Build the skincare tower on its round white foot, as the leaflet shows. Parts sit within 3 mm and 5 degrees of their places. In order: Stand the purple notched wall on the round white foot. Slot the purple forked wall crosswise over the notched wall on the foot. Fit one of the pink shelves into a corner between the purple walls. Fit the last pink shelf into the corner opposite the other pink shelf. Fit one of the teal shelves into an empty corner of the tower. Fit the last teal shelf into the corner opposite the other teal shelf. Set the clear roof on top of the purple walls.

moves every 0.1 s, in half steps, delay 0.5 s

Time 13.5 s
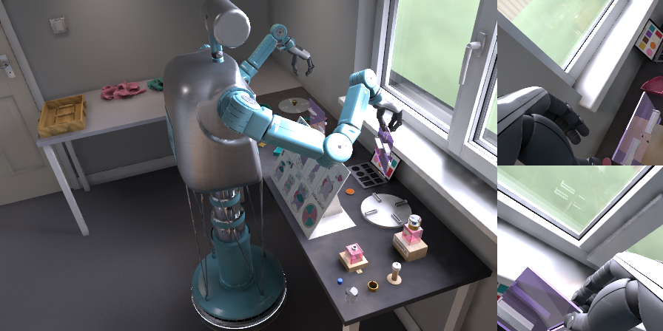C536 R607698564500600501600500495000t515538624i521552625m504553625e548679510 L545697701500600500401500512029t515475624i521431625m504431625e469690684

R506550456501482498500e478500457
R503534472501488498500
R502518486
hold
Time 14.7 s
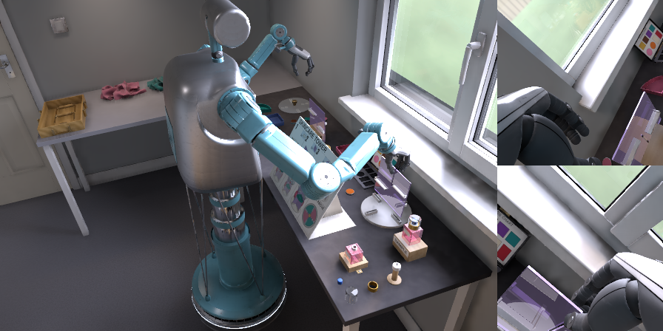C536 R610726541500600502596500528000t515537624i521551625m504553625e535687483 L544696701500600500401500512029t515475624i521431625m504431625e469690684

R495506496500502500500
R492512493500504500500
R494510494
Ri500494498
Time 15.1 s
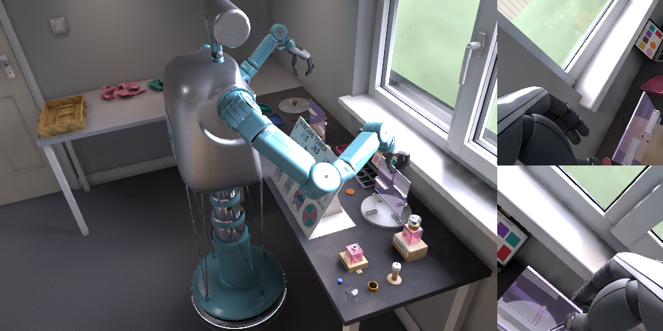C536 R610726541500600502596500528000t515537624i521551625m504553625e535687483 L544697701500600500401500512029t515475624i521431625m504431625e469690684

hold
hold
R496502499
R494504498
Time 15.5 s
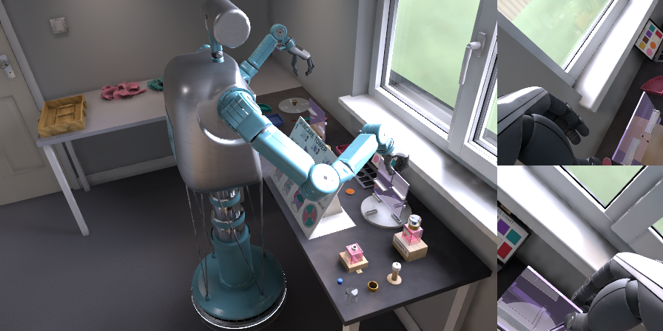C536 R609727540500600502596500526000t515537624i521551625m504553625e534687482 L544697701500600500401500512029t515475624i521431625m504431625e469690684

hold
R500500500
R500506500
R500514500
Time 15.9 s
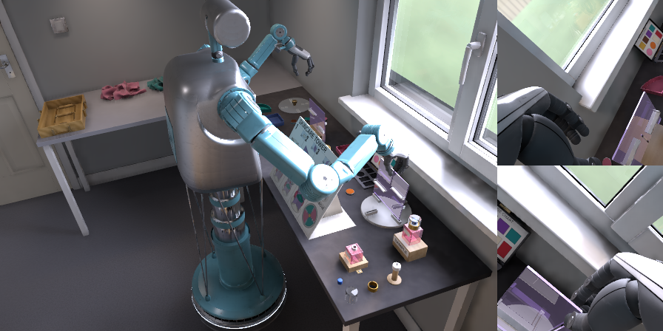C536 R609727540500600502596500526000t515538624i521552625m504553625e534687482 L544697701500600500401500512029t515475624i521431625m504431625e469690684

R501512496
R502506494
R499506496498500499500
R496510501
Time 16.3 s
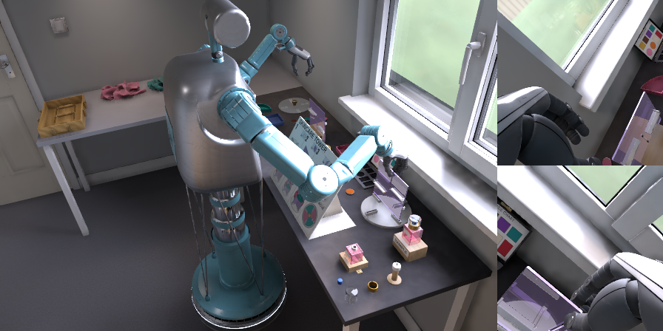C536 R608728540500600502596500526000t515538624i521552625m504553625e533688481 L544697701500600500401500512029t515475624i521431625m504431625e469690684

R492514504497500497500
R492518506497500497500t502510496i499493497
R491522508496500499500
R491524508498500499500
